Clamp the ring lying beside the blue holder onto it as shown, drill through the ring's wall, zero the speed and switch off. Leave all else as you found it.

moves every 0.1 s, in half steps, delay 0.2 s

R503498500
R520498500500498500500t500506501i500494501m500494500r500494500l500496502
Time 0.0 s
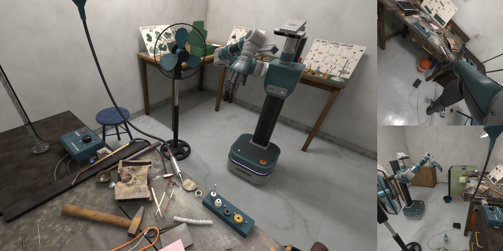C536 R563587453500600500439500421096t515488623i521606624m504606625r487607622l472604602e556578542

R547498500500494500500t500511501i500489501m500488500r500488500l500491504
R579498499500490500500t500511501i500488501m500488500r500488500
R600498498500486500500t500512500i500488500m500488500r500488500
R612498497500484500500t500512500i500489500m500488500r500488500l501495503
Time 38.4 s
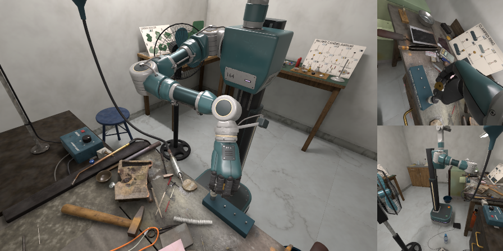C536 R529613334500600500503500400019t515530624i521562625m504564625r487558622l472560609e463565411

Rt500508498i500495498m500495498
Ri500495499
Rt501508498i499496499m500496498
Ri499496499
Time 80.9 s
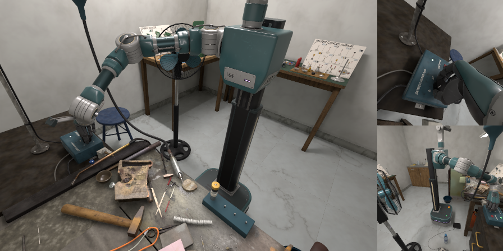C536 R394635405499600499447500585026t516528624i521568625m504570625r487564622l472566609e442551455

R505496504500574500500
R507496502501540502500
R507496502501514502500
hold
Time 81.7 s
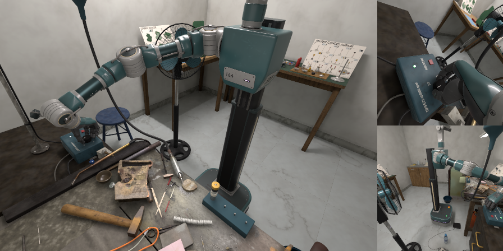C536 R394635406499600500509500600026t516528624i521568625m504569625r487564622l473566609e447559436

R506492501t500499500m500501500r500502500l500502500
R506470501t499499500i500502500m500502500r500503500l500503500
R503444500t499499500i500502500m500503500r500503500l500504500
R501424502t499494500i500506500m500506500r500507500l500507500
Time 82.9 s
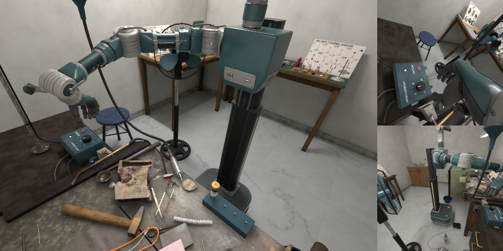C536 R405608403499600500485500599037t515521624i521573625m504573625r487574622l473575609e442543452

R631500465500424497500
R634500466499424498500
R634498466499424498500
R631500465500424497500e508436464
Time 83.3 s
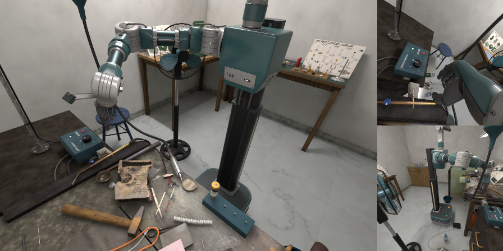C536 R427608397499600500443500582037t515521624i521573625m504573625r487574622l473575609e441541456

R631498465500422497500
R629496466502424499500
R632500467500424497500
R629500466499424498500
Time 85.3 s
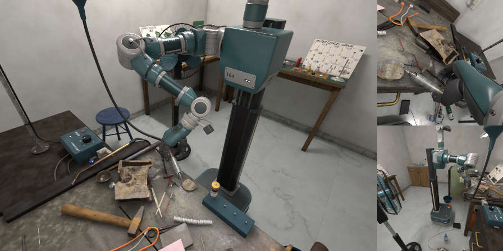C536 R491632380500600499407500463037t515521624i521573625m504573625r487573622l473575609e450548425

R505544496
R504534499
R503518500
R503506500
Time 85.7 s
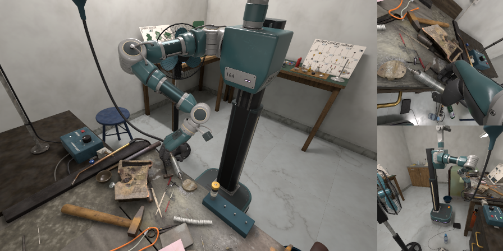C536 R491638379501600500406501465037t515521624i521573625m504573625r487573622l473575609e451552424

hold
Rt500503500i500498500m500497500r500496500l500498500
Rt500505500i500496500m500495500r500494500l500495500
Ri500496500m500495500r500494500
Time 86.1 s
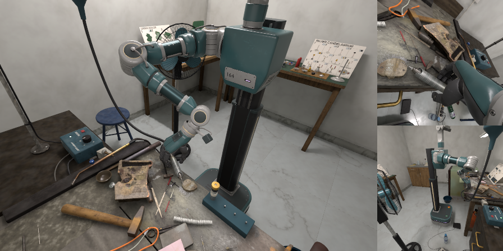C536 R491640379501600500406501465037t515521624i521573625m504573625r487573622l473575609e452553423

Rt500504500i500496500m500495500r500494500l500495500
Rt500504500i500496500m500494500r500494500l500495500
Rt500504500i500496500m500499500r500494500l500495500
Rt500504500i500496500r500494499l500495500
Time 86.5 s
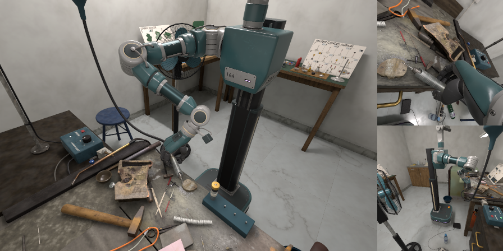C536 R491640379501600500406501465026t515527624i521568625m504567626r487566622l473569609e452553423

Rt500499500i500495500r500499499l500495500
Rt500511497i500495499m500495499r501497499
Rt502523492i500490496m500492497r501497499
Rt503532487i500486494m501490496r501496499
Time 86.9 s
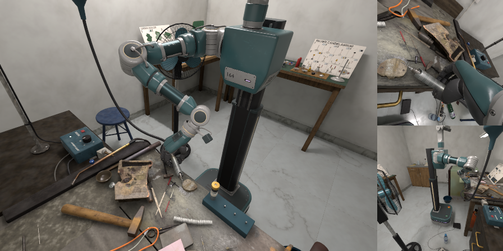C536 R491640379501600500406501465024t515527625i521564626m504567626r487562622l473563609e452553423

Rr500495498
Rt501522493i499488497m501493498r500496499l500499500
Rt500520494i499489497m500493498
hold
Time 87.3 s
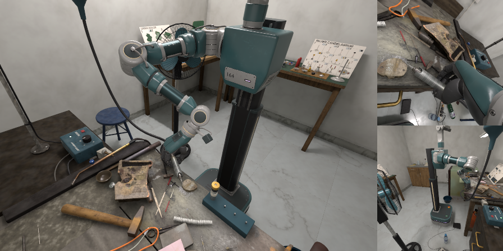C536 R491640379501600500406501465020t517530624i522565625m504565625r487562622l473562609e452553423

hold
hold
Rt500519494
R503496500t500517495i500490497m500494498
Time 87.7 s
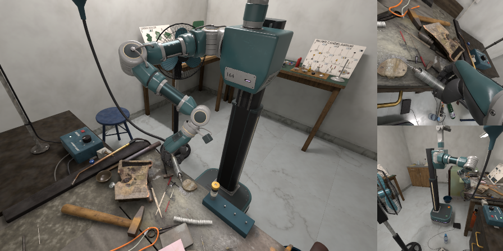C536 R491640379501600500406501465020t516530624i521565625m504565626r487562622l473561609e452553423

R503480500t499516495i500491497
R504462499t499515495
R518454497501498502500t499516495
R536456495i499492498
R559464489500496500500t500518495i499491498
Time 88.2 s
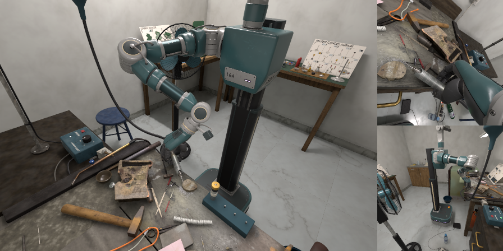C536 R492635379501600500406501465021t516529624i521564625m504564625r487561622l473561609e451551424

R569470486500496500500t500520494i499490497
R572476484500496500500m501493498
R565480480500496500500
R547488473
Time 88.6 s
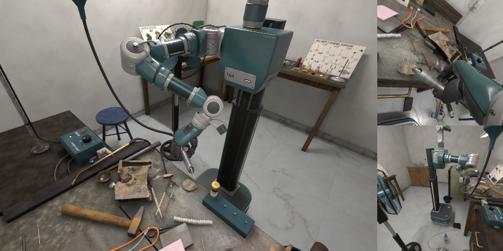C536 R505628376500600500407500462020t516529624i521565625m504564626r487561622l473561609e457550414

R528494467
R515498476
hold
hold
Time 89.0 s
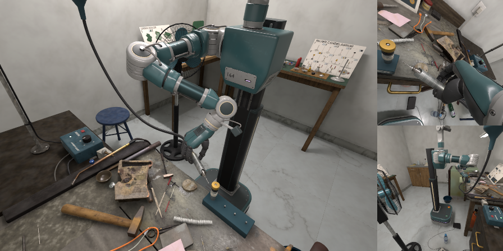C536 R511627371500600501408501461020t516529624i521564625m504564626r487561622l473561609e462551408

hold
hold
R502498499498500501500
R502500499
R503500500
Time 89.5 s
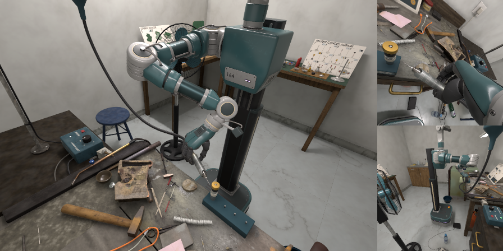C536 R511627371501600500408501461020t516529624i521564625m504564626r487561622l473561609e462551407

hold
Rt499519494m500493497
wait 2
R509498488499500498500
R516496481
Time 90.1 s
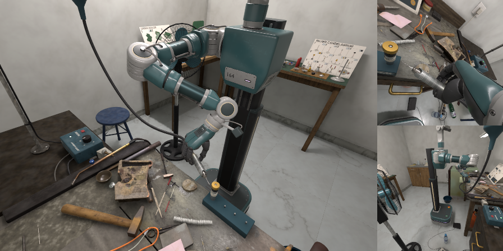C536 R511627371500600500408500461020t516529624i521564625m504564626r487561622l473561609e463551407

R514496482497500500500
hold
hold
hold
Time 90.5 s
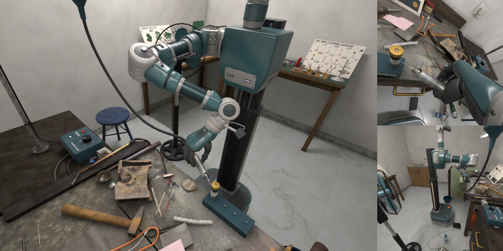C536 R513626368501600499408500461020t516529624i521564625m504564626r487561622l473561609e464551406

R502498499
R504498495
R504498492
R505498494
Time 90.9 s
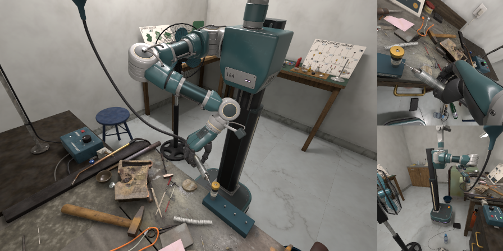C536 R513626368501600499408500461020t516529624i521564625m504564626r487561622l473561609e464551406

hold
R503498498
hold
hold
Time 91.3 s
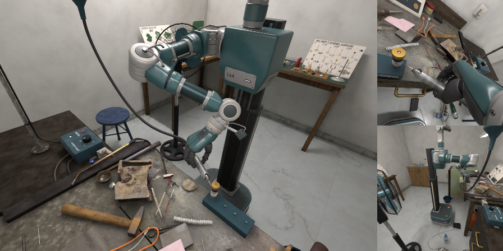C536 R513626367501600499408500461020t515529624i521564625m504564626r487562622l473561609e464551405

hold
hold
hold
hold
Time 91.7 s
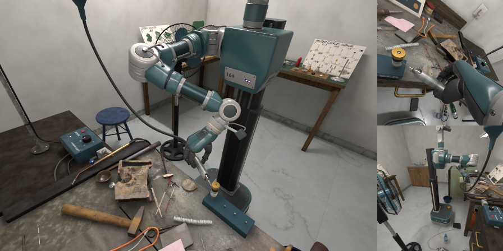C536 R513626367501600499408500461020t515529624i521564625m504564626r487562622l473561609e464551405

hold
hold
hold
hold
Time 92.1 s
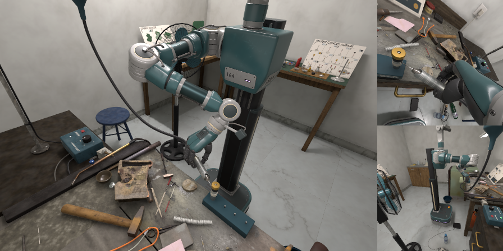C536 R513626367501600499408500461020t515529624i520564625m504564626r487562622l473561609e464551405

hold
hold
hold
hold
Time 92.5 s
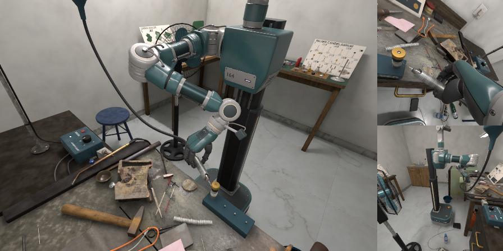C536 R513626367501600499408500461020t515529624i520564625m504564626r487562622l473561609e464551405

hold
hold
hold
hold
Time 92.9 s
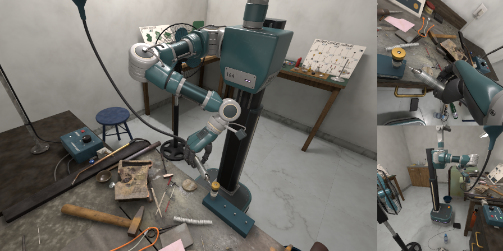C536 R513626367501600499408500461020t515529624i520564625m504564626r487562622l473561609e464551405

hold
hold
hold
hold
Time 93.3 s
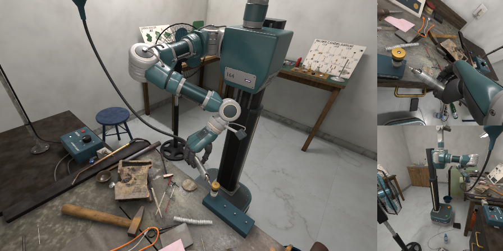C536 R513626367501600499408500461020t515529624i520564625m504564626r487562622l473561609e464551405

hold
hold
hold
hold
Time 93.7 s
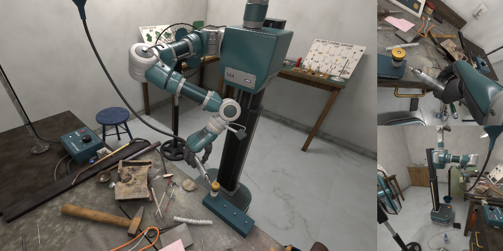C536 R513626367501600499408500461020t515529624i520564625m504564626r487562622l473561609e464551405

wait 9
R500498507
R496498515
R490498530
R483500540
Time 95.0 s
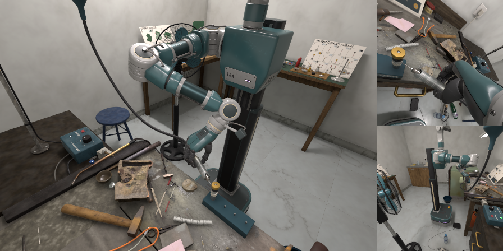C536 R513626368501600499408500461020t515529624i521564625m504564626r487562622l473561609e464551405

R465506541500502500500
R449510533
R438514524500502500500
R434516519500502500500
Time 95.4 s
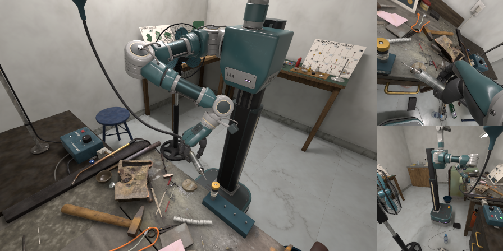C536 R506628375501600498408500461020t515529624i521564625m504564626r487562622l473561609e458550413

R438520516500504500500
R445524513
R467530509
R488532504
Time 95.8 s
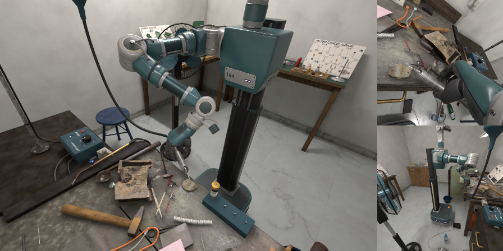C536 R494631379501600498407501463020t515529624i521564625m504564626r487562622l473561609e452548422

R500522500
hold
hold
hold
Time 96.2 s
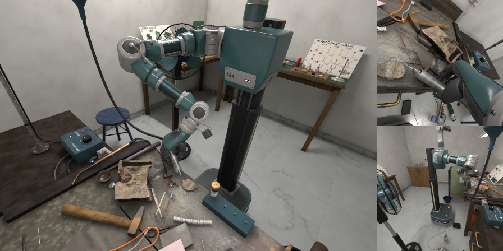C536 R491637379501600498407500463020t515529624i521564625m504564626r487562622l473561609e451551425

hold
R503504500
R503512500501498502500
R503516500
R503512500
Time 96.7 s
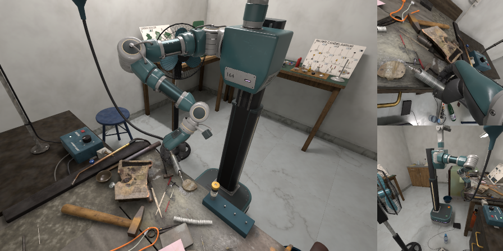C536 R491637379501600498407500463020t515529624i521564625m504564626r487562622l473561609e451551425

R503506500
R503502500t500515496i500493498m500495498r501498499
Rt500505499i500497499m500498499r500499500
Rt500499500i500501500m500501500r500501500l500501500
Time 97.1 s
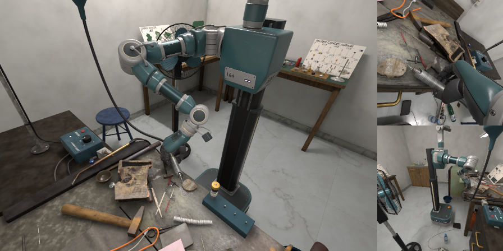C536 R491640379501600499407500462020t515529624i521564625m504564626r487562622l473561609e451552424

Rt500499500i500501500m500501500r500501500l500502500
Rt500499500i500502500m500502500r500502500l500503500
Rt500498500i500502500m500502500r500503500l500503500
Rt500494500i500505500m500506500r500508500l500507500
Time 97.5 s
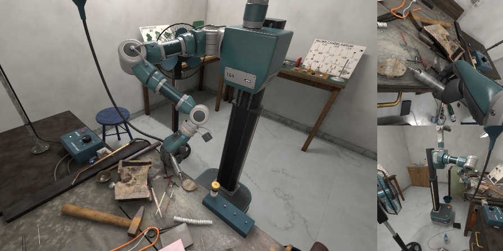C536 R491640379501600499407500462024t516527625i521566625m504566626r487563622l472562609e451552424

Rt500494500i500506500m500506500r500509499l500510500
Ri500504500l500510500
R503500500500498500500l500506500
hold
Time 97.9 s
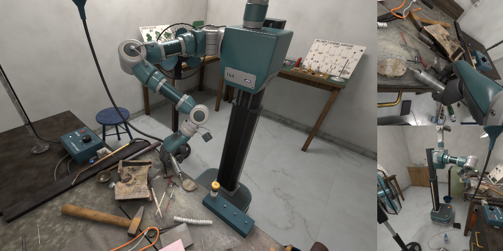C536 R491640379501600499407500462035t515522625i521572625m504572626r487571622l472571609e451552424

R503488500r501500500
R503470500
R502446499
R502428499
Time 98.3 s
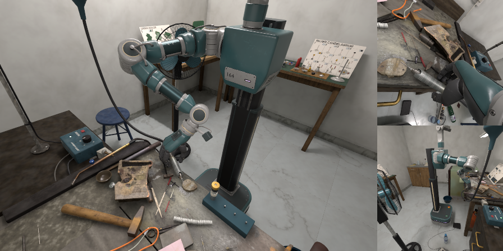C536 R491638379501600499408500462037t515521625i521572625m504573626r487573621l472575609e451552424

R502414499
R502406499
R490406503501508502500
R469416508501520502500
